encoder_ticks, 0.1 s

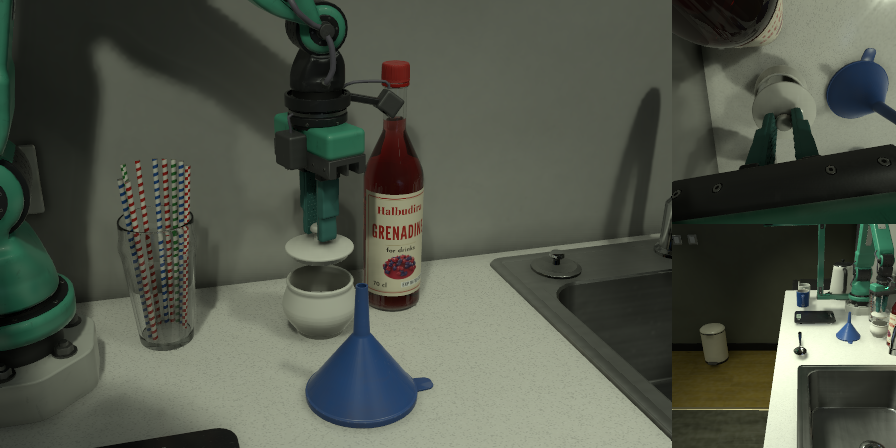R joints -3 6 126 49 -16, 337 20 134, 0 0 -100, 34 -94 0, 18. Camera 150 -777 468, 23 90 -38, 97 -25 -1
2010,2111,3477,2603,1861,18

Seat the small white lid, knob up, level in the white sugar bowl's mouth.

2004,2121,3487,2584,1865,0
